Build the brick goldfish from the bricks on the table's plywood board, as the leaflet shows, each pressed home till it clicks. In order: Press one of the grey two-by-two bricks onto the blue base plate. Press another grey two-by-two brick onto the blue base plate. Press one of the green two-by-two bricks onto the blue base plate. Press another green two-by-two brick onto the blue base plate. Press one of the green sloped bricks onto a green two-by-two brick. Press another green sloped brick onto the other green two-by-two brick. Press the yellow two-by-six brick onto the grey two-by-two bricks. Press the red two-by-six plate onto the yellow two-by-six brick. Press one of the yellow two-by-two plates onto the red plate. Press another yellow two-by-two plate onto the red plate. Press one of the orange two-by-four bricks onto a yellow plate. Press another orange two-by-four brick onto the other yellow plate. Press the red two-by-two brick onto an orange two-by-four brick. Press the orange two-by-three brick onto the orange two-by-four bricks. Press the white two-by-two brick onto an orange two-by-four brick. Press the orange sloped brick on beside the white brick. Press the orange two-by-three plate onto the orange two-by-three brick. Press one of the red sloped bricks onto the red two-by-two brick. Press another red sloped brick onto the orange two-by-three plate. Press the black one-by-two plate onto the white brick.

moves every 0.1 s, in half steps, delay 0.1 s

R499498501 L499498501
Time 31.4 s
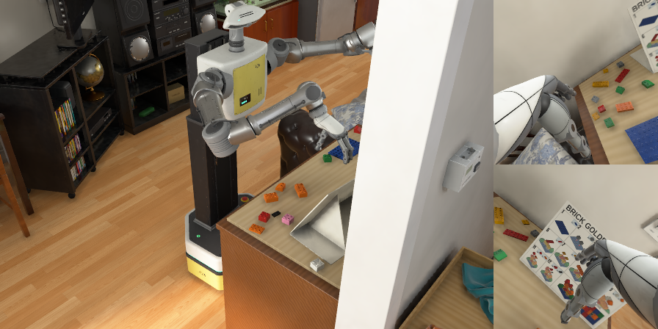C534 R576735620500600500579500438104t509490633i525612635m507613635r489613631e478711607 L642724724500600500421500562104t509510633i525388635m506387635r489387631e624714820

hold
Lr499511501
Lr499545493
Li501500500r500563468
Lr501552444
Lr502522451
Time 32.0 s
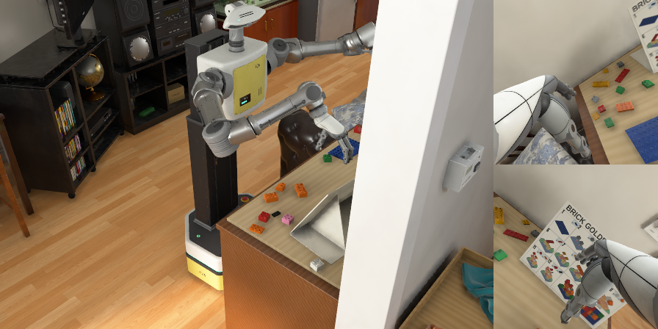C534 R576735620500600500579500438104t509490633i525612635m507613635r489613631e478711607 L642724724500600500421500562104t509510633i525388635m506387635r487434621e624714820

hold
Lr500499492
Lr500500498
R497496500 L497496500
R497488500e503492500 L496488501e501492496
R496478501e503480500 L496478501e500480497
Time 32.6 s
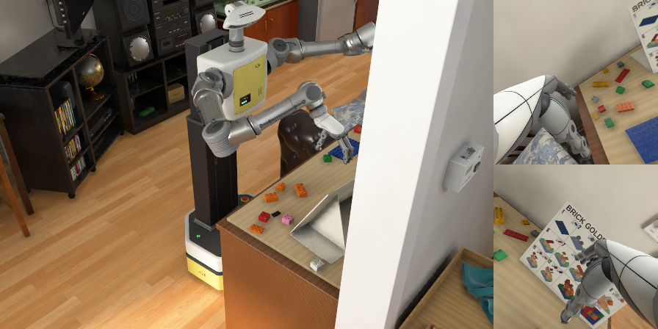C534 R576735620500600500579500438104t509490633i525612635m507613635r489613631e478711607 L642724724500600500421500562104t509510633i526388635m506387635r489456571e624714820

R497468503e503470500 L497466500e501470496
R497458503e504466501 L497458500e501466493
R497452500e504460501 L499452501e501460493
R497446500e504454501 L499446501e501452496
R499450501e504456501 L497450503e501456496
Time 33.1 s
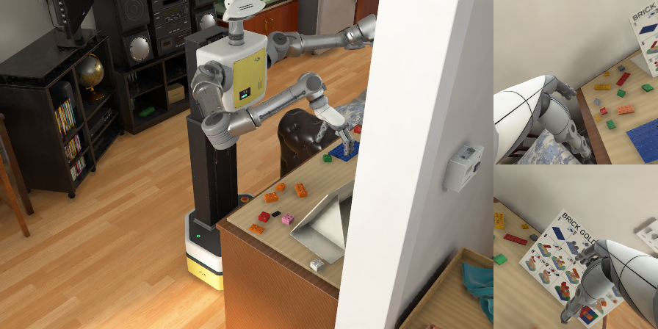C534 R576726620500600500579500438104t509490633i525612635m507613635r489613631e478702607 L642715724500600500421500562104t509510633i526388635m506387635r489456571e624705820

R499454501e504458501 L496454501e501460496
R499458501e504460501 L497456500e501462493
R497458500e503462500 L499456501e501462496
R497456500e503460500 L499456501e501460496
R496454501e503460500 L496456501e501460496
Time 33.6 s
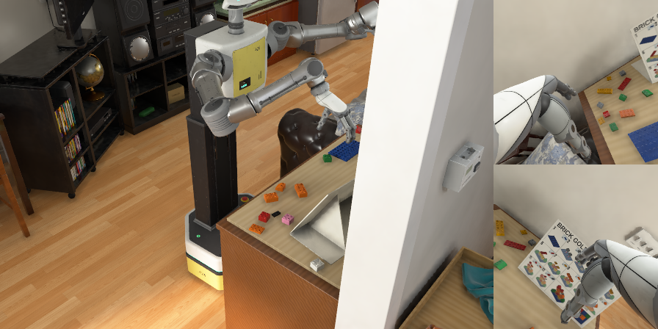C534 R576713620500600500579500438104t509490633i525612635m507613635r489613631e478690607 L642702724500600500421500562104t509510633i526388635m506387635r489456571e624693820

R497454503e504460501 L496454501e501460496
R499462501e504464501 L499460501e500464494
R497458500e504462501 L499458501e500462494
R497456500e503458500 L497456500e501458496
R499456501e504458501 L496454501e500458494
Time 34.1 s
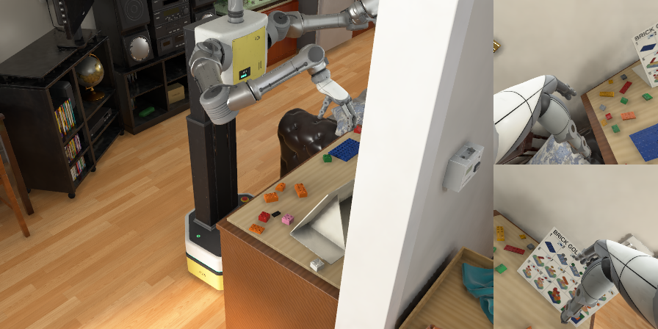C534 R576702620500600500579500438104t509490633i525612635m507613635r489613631e478678607 L642691724500600500421500562104t509510633i526388635m506387635r489456571e624681820

R497458503e504462501 L496456501e500460494
R496454501e504458501 L499454501e500458494
R497454500e503458500 L499456501e501460496
R499452501e504458501 L497454500e501460496
R499454501e504458501 L497454500e501460496
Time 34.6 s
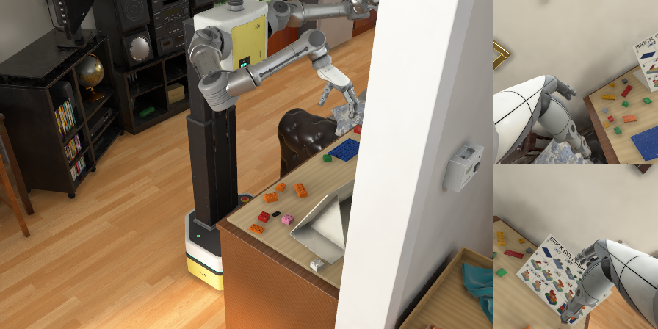C534 R576690620500600500579500438104t509490633i525612635m507613635r489613631e478666607 L642679724500600500421500562104t509510633i526388635m506387635r489456571e624669820

R497458500e503460500 L497456503e501460496
R496466501e503466500 L497464503e500466497
R497474503e503474500 L497476500e501474496
R499486501e503488500 L497486500e501486496
hold
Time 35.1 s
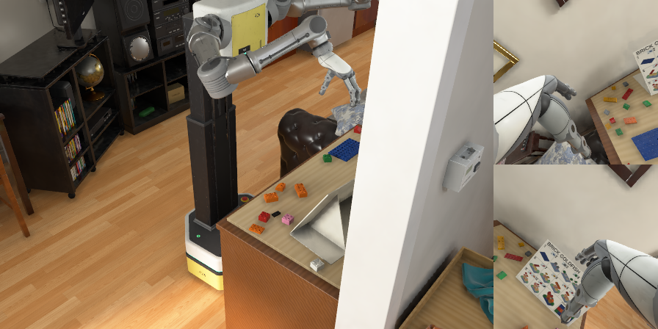C534 R576680620500600500579500438104t509490633i525612635m507613635r489613631e478656607 L642669724500600500421500562104t509510633i526388635m506387635r489456571e624659820

hold
hold
hold
hold
R496496501 B501498496
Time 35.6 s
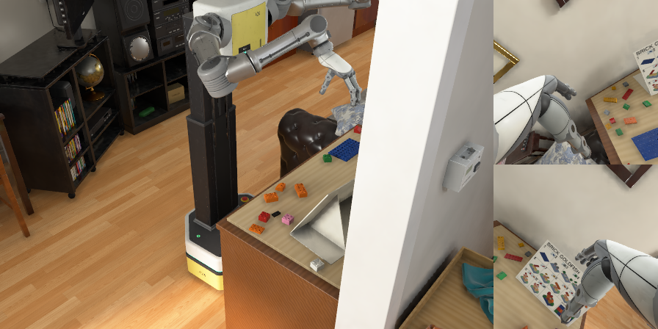C534 R576680620500600500579500438104t509490633i525612635m507613635r489613631e478655607 L642669724500600500421500562104t509510633i526388635m506387635r489456571e624658820

B503493483
B506486467
B508480452
B509475441
L491496492 B510472436
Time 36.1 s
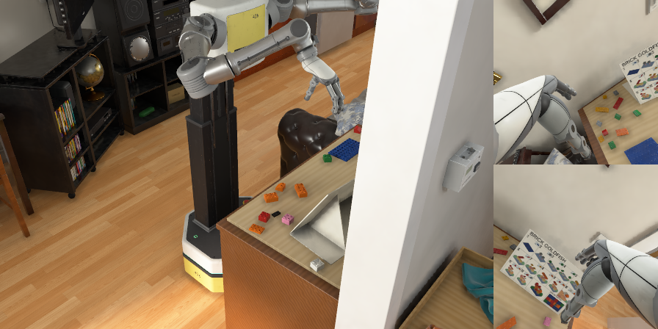C534 R558680603499600500571500430104t509490633i525612635m507613635r489613631e462655602 L635669699499600500429500570104t509510633i526388635m506387635r489456571e627658800

B510472436
B509475442
B508480453
B505487468
B502494485
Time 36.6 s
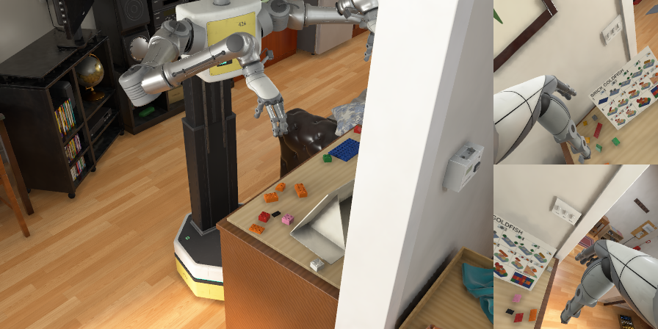C534 R519680577500600501556500417104t509490633i525612635m507613635r489613631e422655596 L613668656500600501444500583104t509510633i526388635m506387635r489456571e627658754

hold
hold
hold
hold
hold
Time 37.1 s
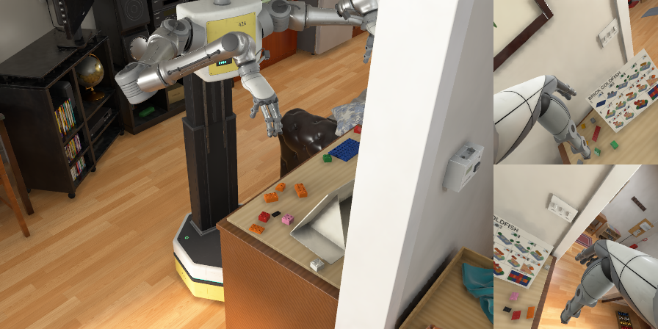C534 R515679576500600500554500416104t509490633i525612635m507613635r489613631e417655596 L612669652500600500446500584104t509510633i526388635m506387635r489456571e626658748

hold
hold
hold
L503506504t500497501i500502501m500501500
L505514498t501493501i500506501m500505500
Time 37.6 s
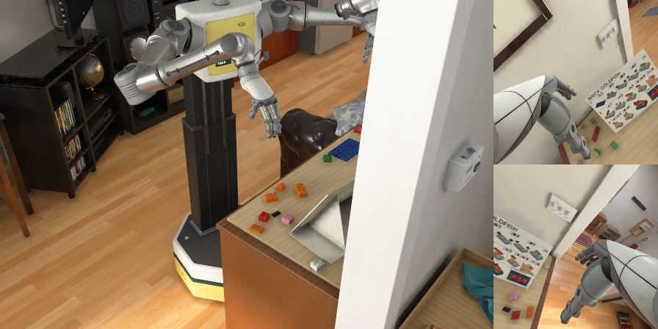C534 R514680575500600500554500416104t509490633i525612635m507613635r489613631e417655596 L611669651500600500446500584104t509510633i526388635m506387635r489456571e626658748

L511526494500498500500t501490501i500509501m500508500
L518540491t502490500i500508499m500510500
L526556486500496500500t501491500m500510500
L533572482t501491500m500511500
L540586481498496499500t502491500i500503499m500511500
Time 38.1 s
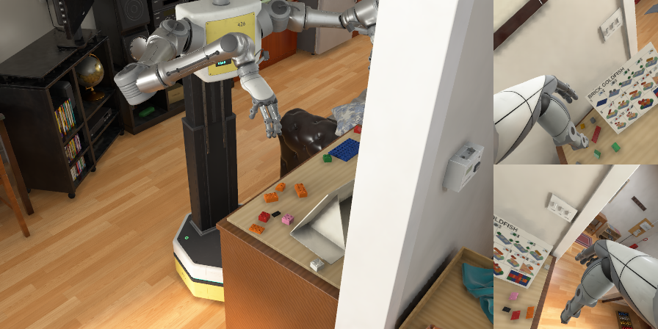C534 R514680575500600500554500416104t509490633i525612635m507613635r489613631e417655596 L617680648499600501444499583079t511496634i526400636m506401635r489456571e626663749

L546598477498494499500t502491500i500507500m500511500
L549606474498494499500t501491500i500510500m500510500
L550610473499494497500t500498500i500510500m500505500
L552610474499494497500t500498500i500510500m500504500
L551612475498494499500t500498500i500505500
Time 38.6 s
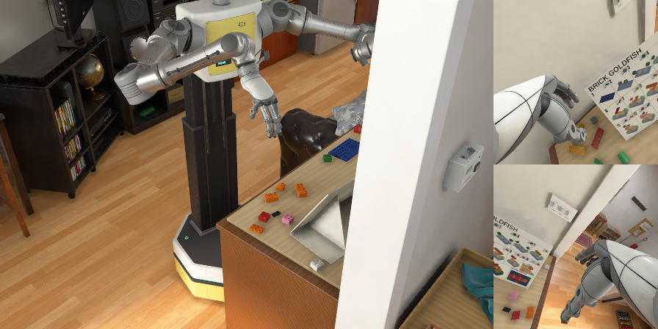C534 R515680575500600500554500416104t509490633i525612635m507613635r489613631e417655596 L630708641499600501441499580055t513485634i526412635m506415635r489457571e624678749

L549612474498492499500t501497500i500504500e483550479
L550610473499492497500m500502500e480550471
L552610473497494496500t500490499i500506500m500506499r500500498
L552610474496494498500t500499500i500501500m501500500r501500500
L549610474498494499500i500499500
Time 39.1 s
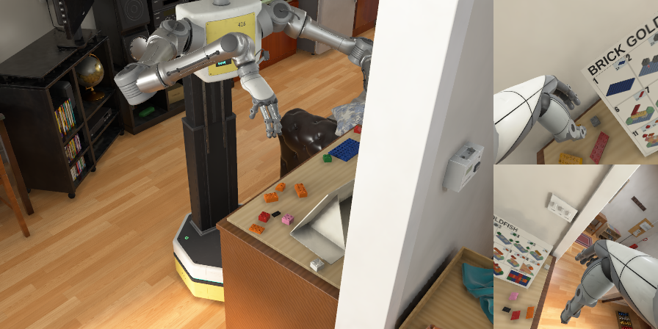C534 R515680575500600500554500416104t509490633i525612635m507613635r489613631e417655596 L645739633499600501436499577041t514478634i526420635m506421635r489456570e619692743

L547610475499494497500r500500501
L538604480m500499500
L526594486497498496500
L514576493
L505554498e480520473
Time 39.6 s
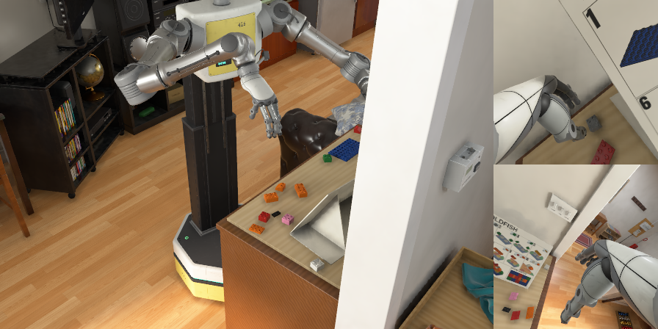C534 R515680575500600500554500416104t509490633i525612635m507613635r489613631e417655596 L656768628499600501433499575047t513481634i526418635m507418635r489457571e611704731

L500534500e485510480
L497520501
L497510501
L499504502
hold
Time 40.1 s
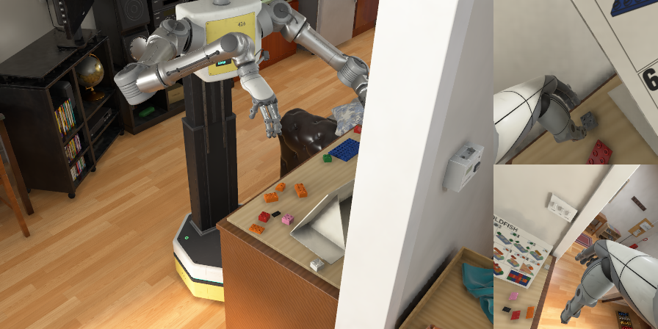C534 R514680575500600500554500416104t509490633i525612635m507613635r489613631e417655596 L656775627500600500433500574047t513481634i526418635m507418635r489457571e608707728

hold
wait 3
L495496502
L495494502
hold
hold
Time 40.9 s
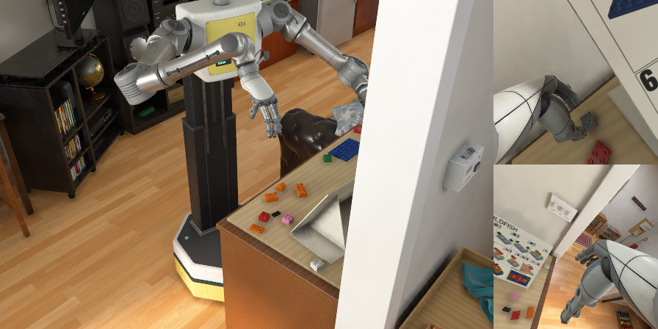C534 R514680575500600500554500416104t509490633i525612635m507613635r489613631e417655596 L656775627500600500433500574047t513481634i526418635m507418635r489457571e608707729

hold
L495506502500498500500
L492516503
L494528504
L496532503t500497500i500502500m500502500
L498530504t501494500i500505500m500505500
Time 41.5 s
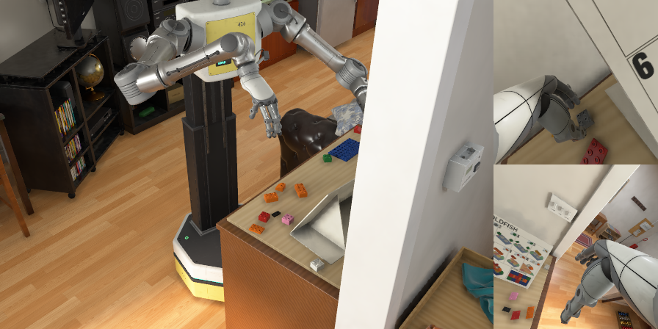C534 R514680575500600500554500416104t509490633i525612635m507613635r489613631e417655596 L655780627500600500433500574047t513481634i526418635m507418635r489457571e606709728

L497522501
L498514504t501495500i500505500m500505500
L498506504t501495500i500505500m500505500
Li500505500m500505500
L497498501t501496500i500505500m500505500
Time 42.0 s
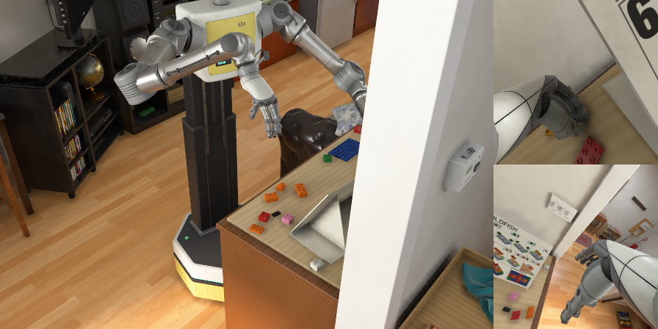C534 R514680575500600500554500416104t509490633i525612635m507613635r489613631e417655596 L655785628500600500433500574031t515473634i526426635m507426635r489457571e604711726

Lt500500499i500505500m500505500
Lt501492498i500503499m500503499
Lt502478493i499508497m499508496r500500497
L496490503t504465488i498513495m499513494
L496480503t504465487i498516495m499515493r500500497
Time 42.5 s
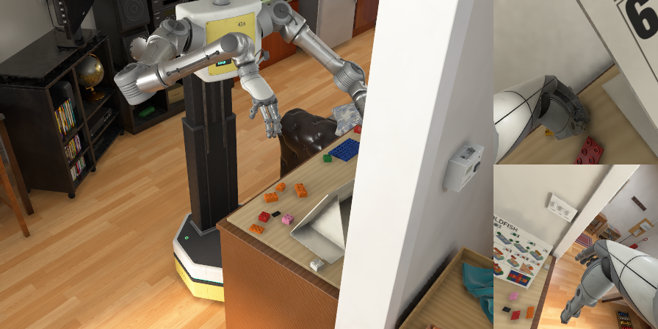C534 R514680575500600500554500416104t509490633i525612635m507613635r489613631e417655596 L655785627500600500433500574026t515471634i526428635m507428635r489456570e604711726

L495464506t503466487m499516493r500500497
L491450515t503467487i498517495r500500497
L477446536t503467487i497517495r500500497
L462450557500498500500t503467487r500499497e528490573
L445460580t503467487r500499497
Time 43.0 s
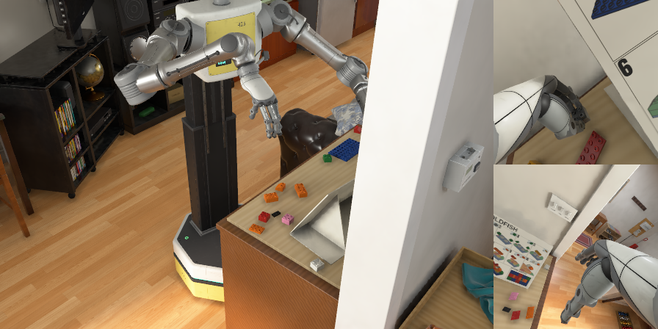C534 R515680575500600500554500416104t509490633i525612635m507613635r489613631e417655596 L652774633501600500432500574025t515470634i526428635m506428635r489456565e608709734

L433470597501498503500t503467487r500499497
L427478605501496503500t503467487
L425482609501496503500t503467487r500499498
L423486608t503467487e497488602
L423490608501498503500t503467487r500498499e492484598
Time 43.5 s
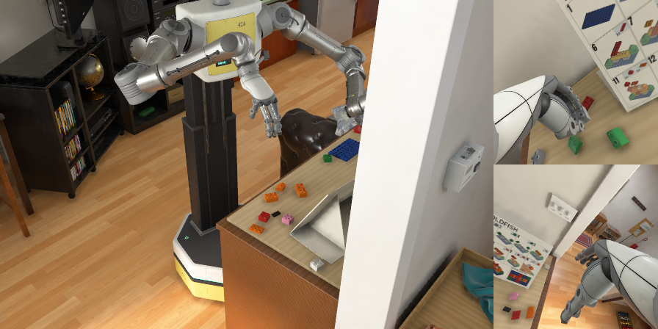C534 R514680575500600500554500416104t509490633i525612635m507613635r489613631e417655596 L633767659501600499430501571025t515470634i525428635m506428635r489455561e611709764

L423494608501496503500t503467487e487484595
L423496610t502467487
L423498610504496502500t502467487
L425506609t502467487
L433522597501498503500t502467487
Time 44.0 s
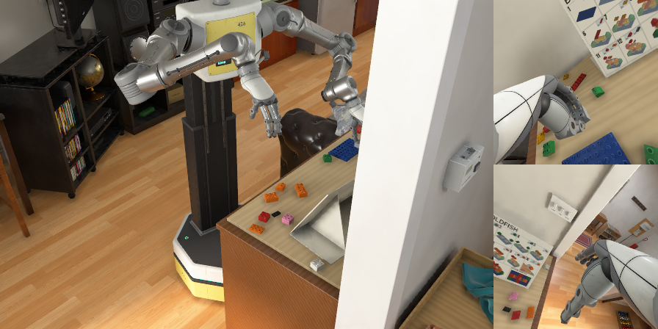C534 R515680575500600500554500416104t509490633i525612635m507613635r489613631e417655596 L613765688500600499428501569025t515470634i525428635m506428635r489453560e606705792

L443540579501498503500t502467487e462502562
L464552549t502467487e470514532
L484554521t502467487e478524510
L495542506t502467487e486522498
L497526501t502467487
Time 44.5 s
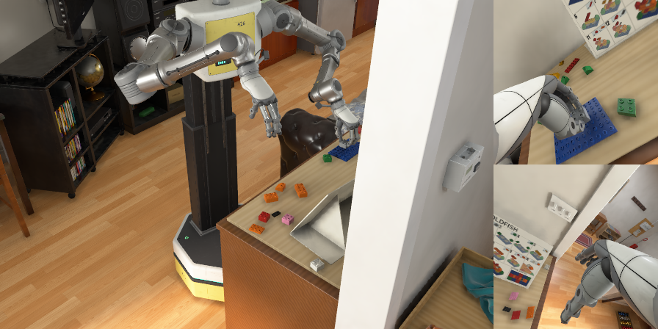C534 R515680575500600500554500416104t509490633i525612635m507613635r489613631e418655596 L603777702499600500427500568025t515470634i525428635m506428635r489453560e596707806

L497512501t502467487
Lt501467487
Lt501467487
Lt501468487
L499500502t501468487
